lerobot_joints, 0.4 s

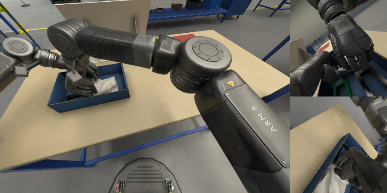R joints 116 -16 -87 63 103 -73 -31, 466 230 44, 20 -22 -95, -27 92 -27, 11, tips 15 35 124, 21 60 126, 4 61 125, -13 62 122, -28 65 111. L joints 87 63 -62 88 131 -70 -56, 545 252 46, 1 -36 -93, -26 90 -35, 12, tips 15 -34 123, 21 -60 126, 4 -62 125, -13 -62 122, -28 -64 110. Torso joints 118. Base. Head 0 39. Camera 214 3 374, 58 0 -82, 0 -100 0
{"right_j1.pos": 115.9, "right_j2.pos": -16.0, "right_j3.pos": -86.7, "right_j4.pos": 62.9, "right_j5.pos": 102.7, "right_j6.pos": -72.8, "right_j7.pos": -30.6, "right_grip.pos": 11, "right_thumb_x.pos": 15.2, "right_thumb_y.pos": 34.5, "right_thumb_z.pos": 123.6, "right_index_x.pos": 21.1, "right_index_y.pos": 59.8, "right_index_z.pos": 125.9, "right_middle_x.pos": 4.1, "right_middle_y.pos": 61.1, "right_middle_z.pos": 125.4, "right_ring_x.pos": -13.1, "right_ring_y.pos": 62.2, "right_ring_z.pos": 122.1, "right_little_x.pos": -28.5, "right_little_y.pos": 64.6, "right_little_z.pos": 110.5, "left_j1.pos": 87.4, "left_j2.pos": 63.5, "left_j3.pos": -61.9, "left_j4.pos": 87.9, "left_j5.pos": 130.5, "left_j6.pos": -69.8, "left_j7.pos": -55.9, "left_grip.pos": 12, "left_thumb_x.pos": 15.3, "left_thumb_y.pos": -34.0, "left_thumb_z.pos": 123.3, "left_index_x.pos": 21.3, "left_index_y.pos": -60.0, "left_index_z.pos": 125.5, "left_middle_x.pos": 4.0, "left_middle_y.pos": -61.8, "left_middle_z.pos": 125.1, "left_ring_x.pos": -12.8, "left_ring_y.pos": -61.9, "left_ring_z.pos": 121.8, "left_little_x.pos": -28.1, "left_little_y.pos": -64.0, "left_little_z.pos": 110.0, "t1.pos": 118.3, "forward.pos": 0.0, "left.pos": 0.0, "turn_left.pos": 0.0, "pan.pos": 0.0, "tilt.pos": 39.1}

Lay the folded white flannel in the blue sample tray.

{"right_j1.pos": 116.8, "right_j2.pos": -15.9, "right_j3.pos": -85.8, "right_j4.pos": 62.5, "right_j5.pos": 103.1, "right_j6.pos": -73.7, "right_j7.pos": -30.4, "right_grip.pos": 26, "right_thumb_x.pos": 15.0, "right_thumb_y.pos": 27.1, "right_thumb_z.pos": 124.2, "right_index_x.pos": 21.2, "right_index_y.pos": 66.9, "right_index_z.pos": 125.0, "right_middle_x.pos": 4.0, "right_middle_y.pos": 67.4, "right_middle_z.pos": 125.3, "right_ring_x.pos": -12.3, "right_ring_y.pos": 67.0, "right_ring_z.pos": 121.3, "right_little_x.pos": -28.1, "right_little_y.pos": 68.4, "right_little_z.pos": 109.7, "left_j1.pos": 88.4, "left_j2.pos": 63.4, "left_j3.pos": -61.5, "left_j4.pos": 88.0, "left_j5.pos": 130.2, "left_j6.pos": -70.4, "left_j7.pos": -54.8, "left_grip.pos": 28, "left_thumb_x.pos": 14.7, "left_thumb_y.pos": -25.6, "left_thumb_z.pos": 124.0, "left_index_x.pos": 21.3, "left_index_y.pos": -68.0, "left_index_z.pos": 125.0, "left_middle_x.pos": 4.1, "left_middle_y.pos": -67.4, "left_middle_z.pos": 125.3, "left_ring_x.pos": -12.2, "left_ring_y.pos": -68.7, "left_ring_z.pos": 121.5, "left_little_x.pos": -28.1, "left_little_y.pos": -69.0, "left_little_z.pos": 109.0, "t1.pos": 118.3, "forward.pos": 0.0, "left.pos": -0.1, "turn_left.pos": 0.0, "pan.pos": 0.0, "tilt.pos": 39.0}
